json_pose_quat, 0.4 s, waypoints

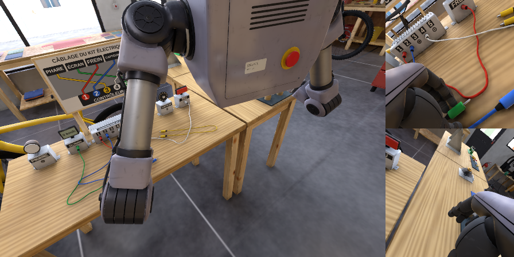R 400 -330 214, 0 2 -100, 100 0 0, 96, tips 15 -12 123, 26 106 124, 5 106 125, -16 106 122, -40 102 103. L 239 388 15, 0 -2 -100, -97 -25 0, 22, tips 15 -28 124, 22 -66 125, 5 -65 125, -11 -40 66, -27 -38 59. Base. Camera -389 276 672, 74 -22 -63, -35 -94 -7
{"right": {"position": [0.400, -0.330, 0.214], "rotation": [0.010, -0.708, -0.706, -0.007], "gripper": 0.096, "thumb": [0.015, -0.012, 0.123], "index": [0.026, 0.106, 0.124], "middle": [0.005, 0.106, 0.125], "ring": [-0.016, 0.106, 0.122], "little": [-0.040, 0.102, 0.103]}, "left": {"position": [0.239, 0.388, 0.015], "rotation": [0.009, 0.791, -0.611, 0.008], "gripper": 0.022, "thumb": [0.015, -0.028, 0.124], "index": [0.022, -0.066, 0.125], "middle": [0.005, -0.065, 0.125], "ring": [-0.011, -0.040, 0.066], "little": [-0.027, -0.038, 0.059]}, "base": [0.000, 0.000, 0.000]}

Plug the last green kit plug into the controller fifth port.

{"right": {"index": [0.026, 0.105, 0.124]}, "left": {"position": [0.239, 0.389, 0.013], "rotation": [0.009, 0.792, -0.611, 0.007], "gripper": 0.019, "thumb": [0.015, -0.031, 0.124], "index": [0.022, -0.063, 0.125], "middle": [0.005, -0.062, 0.125], "little": [-0.027, -0.037, 0.059]}, "base": [0.001, 0.000, 0.000]}
